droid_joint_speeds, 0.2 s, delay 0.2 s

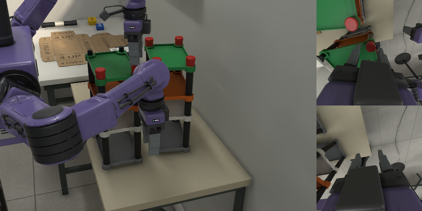R joints 145 73 41 126 71 104 -165, 401 -301 221, 0 0 -100, -5 -100 0, 52. L joints 144 -1 65 76 0 -103 69, 424 -81 395, 2 -1 -100, -43 -90 1, 52. Torso joints 708. Base. Camera 137 -1114 821, 29 83 -49, 95 -32 1

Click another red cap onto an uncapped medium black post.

[0.02, 0.03, -0.01, 0.01, -0.02, 0.02, -0.02, 0.45, 0.01, 0.41, -0.15, 0.01, -0.17, -0.08, -0.33, 0.44, 0.000, 0.000, 0.000, 0.00]
